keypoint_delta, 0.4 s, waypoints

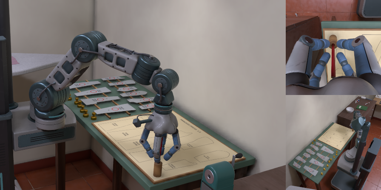R 101 690 1264, 0 100 0, 25 0 97, 31, tips 0 -25 157, 24 0 157, 0 25 157, -25 0 157. Base. Camera 770, 2 35 93, 100 -7 0

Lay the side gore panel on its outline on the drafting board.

R498414509499500491501500509t500496500i505500500m500505500r495500500 B500500500
